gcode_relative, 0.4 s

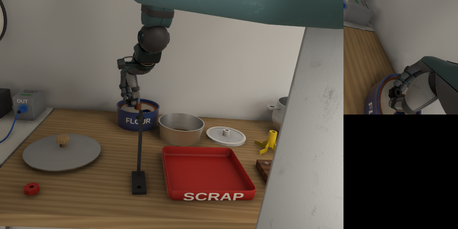R 610 74 92, 4 -4 -100, 99 17 4, 22, tips 13 27 125, 24 64 125, 6 65 125. Camera -205 274 384, 86 -36 -37, -36 -93 9

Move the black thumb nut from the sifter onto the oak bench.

G91 G1 X15.1 Y32.2 Z27.9 A12.3 B-4.6 C-10.3 S7.8
